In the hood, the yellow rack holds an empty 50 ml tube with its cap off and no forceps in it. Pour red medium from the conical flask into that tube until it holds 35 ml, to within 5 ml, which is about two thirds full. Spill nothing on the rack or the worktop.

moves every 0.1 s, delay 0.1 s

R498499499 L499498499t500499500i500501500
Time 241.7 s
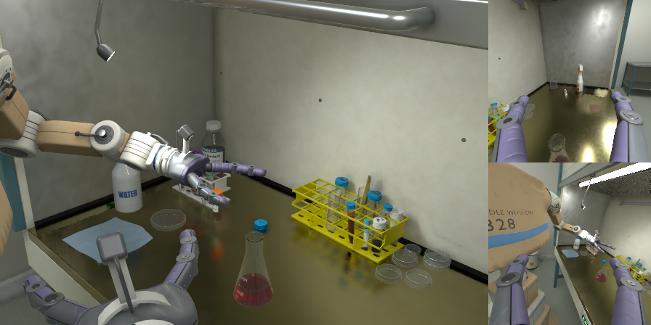C524 R470569353463513592592489539126t500426646i500574647e445567262 L499605465587507452452497412126t500575646i500426647e381595504

L498498499500499500500t500488500i500512500
L496498500500497500500i500512500
L493498499500493500500t500489500i500511500
L490497499501488499500t500493500i500511500
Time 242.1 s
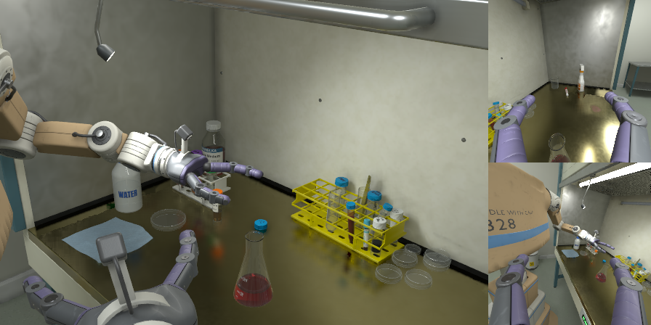C524 R470569353463513592592489539126t500426646i500574647e445567262 L498605465589507455455497411110t500563646i500437647e380595503

L488497499501485499500t500494500i500511500
L488497499501484500500t500495500i500504500
L488497499500484500500t500494500i500504500
L487497499500484499500t500501500i500502500
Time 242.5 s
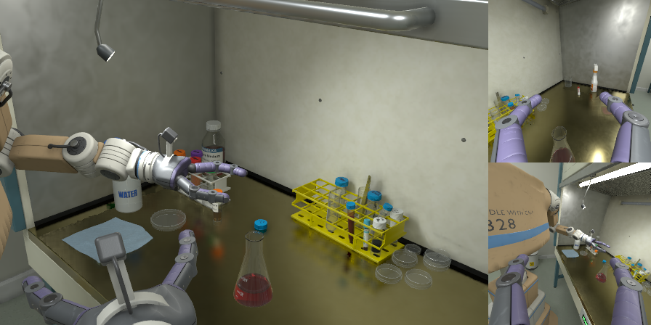C524 R470569353463513592592489539126t500426646i500574647e445567262 L493604465597507476476499403093t500556646i500446647e371601495

L488497499501484499500t500494501i500518500
L488497499501483500500t500498500i500502500
L488497499500484500500i500501500
L489497499500486500500t500499499i500493499
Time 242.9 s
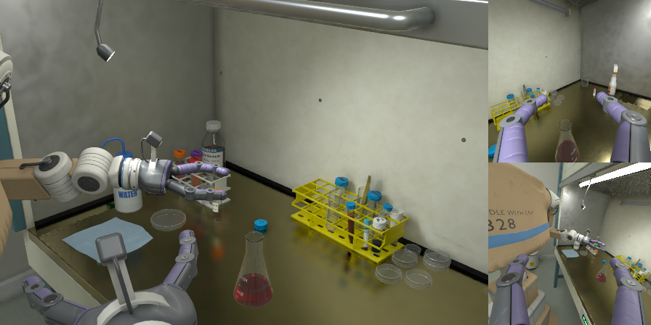C524 R470569353463513592592489539126t500426646i500574647e445567262 L488603466600507501501499400080t500552647i500455647e364609475

L491497499501488500500
L494498500501492500500
L496498501500495499500i500499500
hold
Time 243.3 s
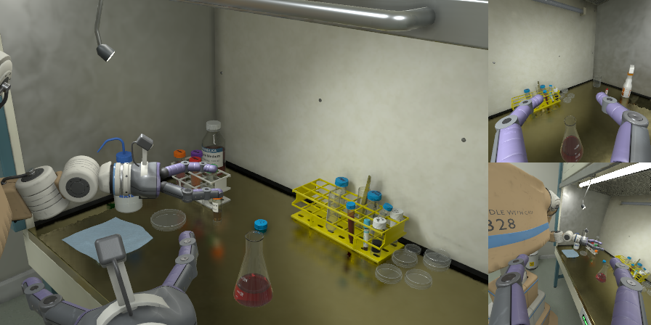C524 R470569352463513592592489539126t500426646i500574647e445567262 L485603466598507516516500401084t500551646i500450646e362613456

hold
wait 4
L498498500
hold
hold
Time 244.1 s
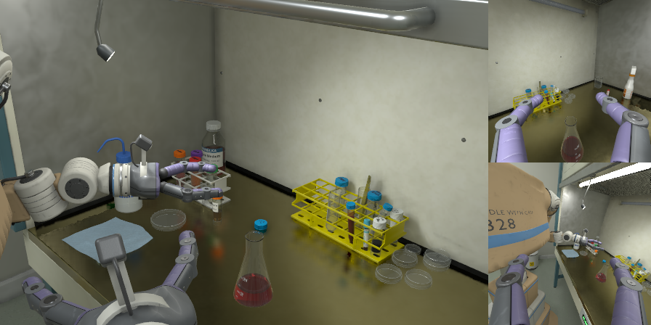C524 R470569352463513592592489539126t500426646i500574647e445567262 L485602466598507517517500402084t500551646i500449647e361613454

L499499501
R499500501 L499501501
R499504501e502508503 L499505501e502507503
R499511501e503516504 L499511501e502513503
R499516501e502522504 L499516501e502519501
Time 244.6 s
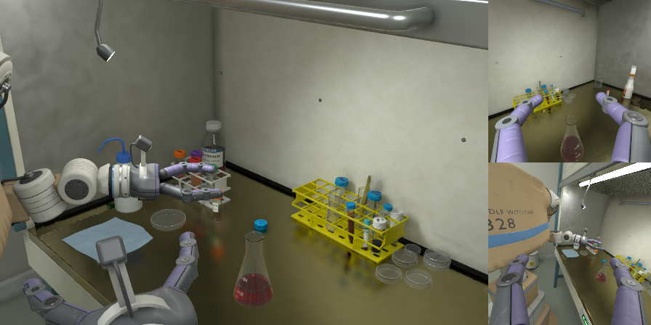C524 R470571352463513592592489539126t500426646i500574647e445568263 L485604466598507517517500402084t500551646i500449647e361614454

R499519501e502524503 L499520500e501520500
R498525501e501526503 L499525500e500521500
R498525501e501525503 L499525500e500521500
R499521500e502523502 L499521501500500500500e501521500
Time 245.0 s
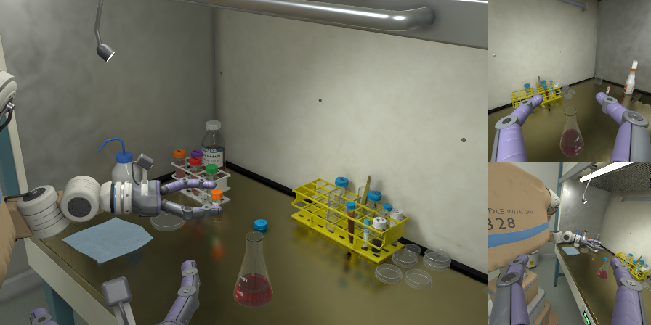C524 R470580353463513592592489539126t500426646i500574647e445579264 L485613466598507517517500402084t500551646i500449647e361622455

R499519500e502522502 L499519501e501521501
R499519501e502523502 L499519500e501521501
R498520501e502523502 L499520500e501521500
R499517500e502521501 L499518501e501520500
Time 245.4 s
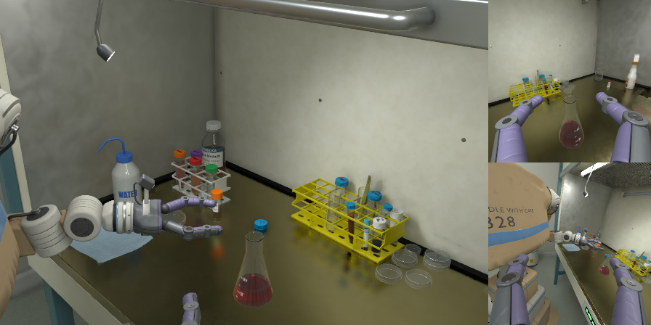C524 R470590353463513592592489539126t500426646i500574647e446589265 L485623466598507517517500402084t500551646i500449647e361631455

R499517500e502521501 L499518501e501520500
R499519501e502522501 L499519500e501521501
R498521501e502523501 L499520500e501521501
R498519501e502523502 L499519501e501520500
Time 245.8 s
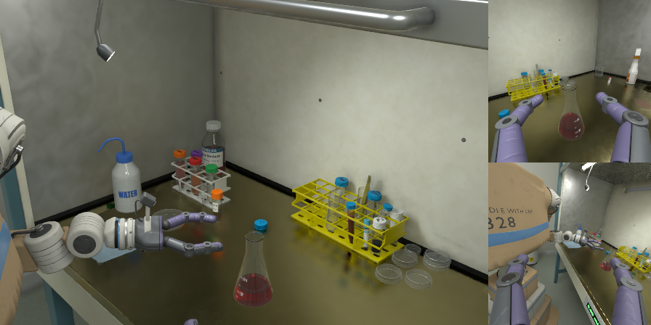C524 R471599353463513592592489539126t500426646i500574647e446599265 L485632466598507517517500402084t500551646i500449647e361640455

R499518501e502522502 L499518501e501520500
R499518501e502522501 L499518500e501520500
R499518500e502522501 L499519500e501520501
R498517500e502522501 L499518501e501520501
